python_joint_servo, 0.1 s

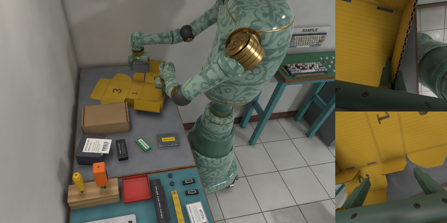R joints 40 9 -36 66 65 -122 -20, 500 -171 98, -3 -10 -99, 100 -2 -3, 94. L joints 40 3 -84 76 64 -86 8, 329 -60 17, 3 -14 -99, -100 1 -3, 3. Torso joints 460. Base. Camera 230 1007 990, 5 -69 -72, -99 -13 6
right.servo_j([0.706, 0.161, -0.626, 1.152, 1.140, -2.123, -0.345])
right.gripper.move(0.094)
left.servo_j([0.701, 0.059, -1.458, 1.323, 1.117, -1.497, 0.139])
left.gripper.move(0.003)
torso.move(0.460)
base.move(0.000, 0.000, 0.000)

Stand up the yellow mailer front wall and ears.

right.servo_j([0.721, 0.153, -0.635, 1.097, 1.118, -2.073, -0.385])
left.servo_j([0.696, 0.043, -1.462, 1.273, 1.109, -1.462, 0.099])
left.gripper.move(0.000)
